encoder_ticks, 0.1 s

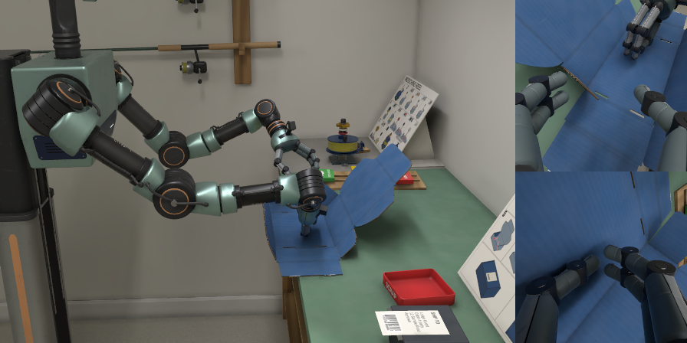R joints 43 -6 51 41 -86 -65, 647 -18 23, 8 71 -70, 33 64 69, 4, tips 0 -10 145, 12 11 147, -12 11 147. L joints 31 12 83 58 -85 33, 647 153 118, 38 -72 -58, -90 -44 -3, 73, tips 0 45 146, 12 -44 147, -12 -44 147. Torso joints 713. Base. Camera 457 -1493 664, 3 95 -31, 100 -4 -2
2542,1985,2628,2513,1068,1309,4,0,-10,145,12,11,147,-12,11,147,2405,2188,2992,2713,1078,2419,73,0,45,146,12,-44,147,-12,-44,147,713,0,0,2048

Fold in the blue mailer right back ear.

2541,1987,2608,2511,1076,1301,29,0,-35,151,12,11,147,-12,11,147,2462,2165,2894,2673,1079,2585,73,0,46,145,12,-45,147,-12,-45,147,713,0,0,2048
